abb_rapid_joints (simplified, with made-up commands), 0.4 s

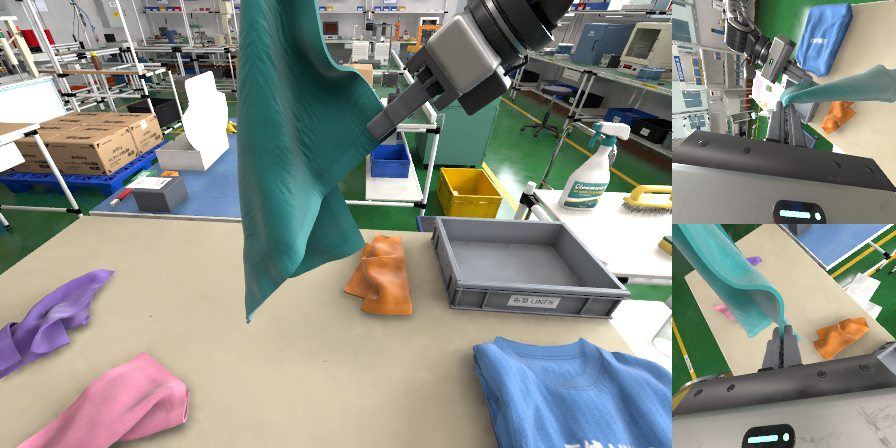R joints 118 38 -91 100 -65 57 -1, 467 -9 443, 31 64 -71, 91 -41 3, 3. L joints -53 147 93 55 -29 93 -137, 471 113 612, -1 -81 -58, 1 58 -81, 2. Torso joints 452. Base. Head 6 34. Camera 128 9 543, 82 8 -57, 10 -100 0
T_ROB_R: MoveAbsJ [118.5,37.6,-90.9,100.2,-65.4,56.9,-1.2], v10, fine, tool0;
T_ROB_R: g_MoveTo 2.8;
T_ROB_L: MoveAbsJ [-53.4,146.7,92.8,54.8,-29.1,92.9,-137.1], v10, fine, tool0;
T_ROB_L: g_MoveTo 2.4;
Set_torso [451.7];
Set_base [0.0,0.0,0.0];
Set_head [5.6,34.5];

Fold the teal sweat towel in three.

T_ROB_R: MoveAbsJ [123.0,30.6,-90.3,86.9,-59.9,76.5,-12.1], v150, fine, tool0;
T_ROB_R: g_MoveTo 0.0;
T_ROB_L: MoveAbsJ [-53.4,146.7,92.8,54.8,-29.1,93.0,-137.2], v10, fine, tool0;
T_ROB_L: g_MoveTo 0.0;
Set_base [0.1,0.0,0.0];
